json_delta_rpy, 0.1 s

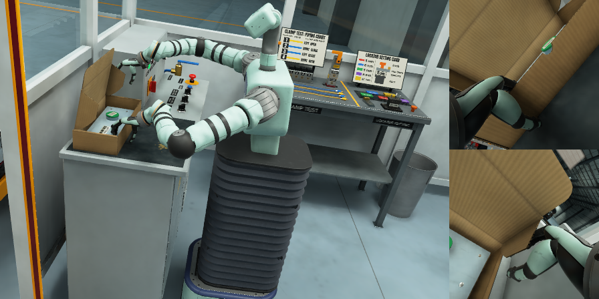R 618 -180 1072, 22 -4 -98, 95 -22 22, 53, tips 13 7 104, 17 73 105, 3 72 105. L 544 108 937, 27 -4 -96, -95 14 -27, 53, tips 13 -7 105, 17 -72 105, 3 -73 105. Base. Camera 211 1509 1676, -4 -89 -46, -99 -3 15

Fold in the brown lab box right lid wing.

{"right": {"position": {"x": 3.5, "y": 8.3, "z": -0.7}, "rotation": {"roll": -0.1, "pitch": -1.9, "yaw": 3.2}, "grip": 0.64}, "left": {"grip": 0.65}}
